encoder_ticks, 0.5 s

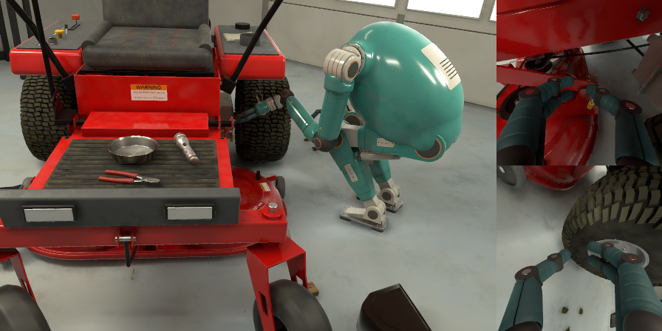R joints 14 40 -31 137 -24 -41 65, 400 -123 287, 74 36 -57, 64 -15 75, 25, tips 0 -22 145, 12 20 146, -12 20 146. L joints 51 2 -11 111 -58 -78 134, 620 221 360, 70 56 -43, 54 -82 -18, 17, tips 0 19 145, 12 -16 146, -12 -16 146. Torso joints 3. Base. Camera -445 1751 1086, 48 -74 -46, -82 -57 5
2204,2499,1700,3602,1771,1587,2782,25,0,-22,145,12,20,146,-12,20,146,2632,2065,1920,3308,1384,1164,3572,17,0,19,145,12,-16,146,-12,-16,146,3,0,0,2048

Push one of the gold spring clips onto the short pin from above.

2204,2499,1700,3602,1771,1587,2782,25,0,-21,145,12,20,146,-12,20,146,2654,2075,1930,3299,1416,1156,3512,19,0,18,146,12,-17,147,-12,-17,147,3,0,0,2048
